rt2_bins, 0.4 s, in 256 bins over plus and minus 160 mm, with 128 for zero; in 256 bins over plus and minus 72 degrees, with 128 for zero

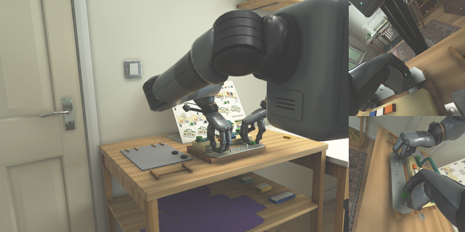R 553 -84 48, 0 0 -100, 32 95 0, 16, tips 14 31 123, 25 63 124, 6 64 124, -14 43 56. L 513 81 48, 1 0 -100, 93 38 1, 15, tips 22 -29 123, 25 -63 124, 6 -60 124, -14 -43 56. Base. Camera -394 467 356, 96 -23 -18, -24 -97 -4

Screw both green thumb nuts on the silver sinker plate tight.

0 128 128 128 128 128 128 208 122 104 137 129 141 132 128 141 133 128 128 128 128 128 128 128 128 128 209 133 153 138 129 115 132 128 118 132 128 128 128 128 128 128
